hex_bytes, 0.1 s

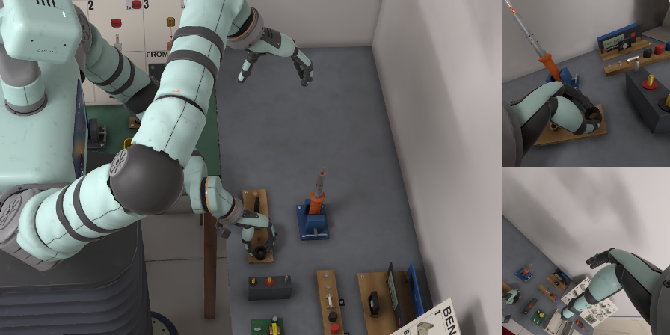R 76 922 880, 0 100 0, 100 0 8, 81, tips 13 -10 103, 18 89 104, 3 90 105. L 91 1532 930, 17 91 -37, -91 0 -40, 21, tips 12 -20 105, 18 -55 106, 4 -54 105. Base. Camera 1561, 4 80 60, 100 -4 0

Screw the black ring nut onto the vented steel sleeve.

800800800800800800000800800800800800800800800800800800800800800800EBE800800800800800800800800800800800800
